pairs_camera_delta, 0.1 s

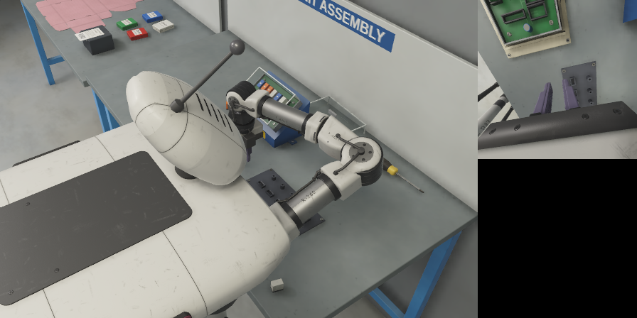R 12 -1 1388, 2 73 68, 84 -38 39, 21. Base. Camera 1044, -1 -73 -68

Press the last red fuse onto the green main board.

position x=+46 y=+30 z=-33 rotation rx=-0.5 ry=+0.0 rz=-0.1 | base forward=+0 left=+0 turn_left=+0.0
